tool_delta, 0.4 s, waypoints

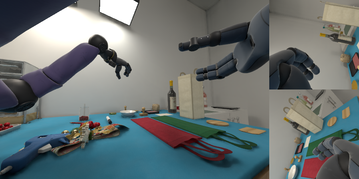R 136 -78 196, -64 7 77, 72 40 57, 83, tips 17 -11 104, 26 92 107, 7 92 107. L -67 -124 504, -6 66 75, -73 48 -48, 32, tips 16 -16 106, 26 -64 107, 7 -64 107. Camera 145, 0 -8 100, 100 0 0

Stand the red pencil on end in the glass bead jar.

R500500500 L551570592478533539501t500500500i500499500m500499500
